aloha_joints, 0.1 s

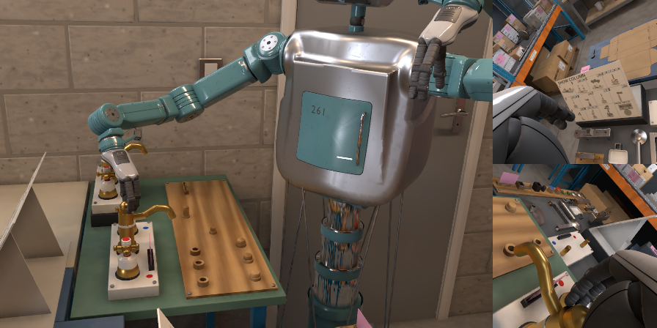R joints 44 45 -29 67 86 -79 -68, 508 -352 152, 0 1 -100, 37 93 1, 34, tips 16 24 125, 21 70 125, 5 76 127. L joints 101 65 -49 116 86 -108 46, 400 319 531, 0 0 -100, -100 0 0, 96, tips 15 12 123, 21 -106 124, 4 -106 125. Torso joints 406. Base. Camera 1289 598 696, -75 -56 -34, -61 79 3
[1.769, 1.140, -0.853, 2.033, 1.495, -1.884, 0.807, 1.00, 0.015, 0.012, 0.123, 0.021, -0.106, 0.124, 0.004, -0.106, 0.125, 0.761, 0.788, -0.502, 1.174, 1.508, -1.385, -1.192, 0.35, 0.016, 0.024, 0.125, 0.021, 0.070, 0.125, 0.005, 0.076, 0.127, 0.406, 0.000, 0.000, 0.000]

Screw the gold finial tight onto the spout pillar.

[1.771, 1.135, -0.854, 2.034, 1.494, -1.887, 0.811, 1.00, 0.015, 0.012, 0.123, 0.021, -0.106, 0.124, 0.004, -0.106, 0.125, 0.911, 0.696, -0.542, 0.917, 1.474, -1.437, -1.339, 0.32, 0.015, 0.024, 0.125, 0.021, 0.070, 0.125, 0.004, 0.069, 0.125, 0.406, 0.000, 0.000, 0.000]
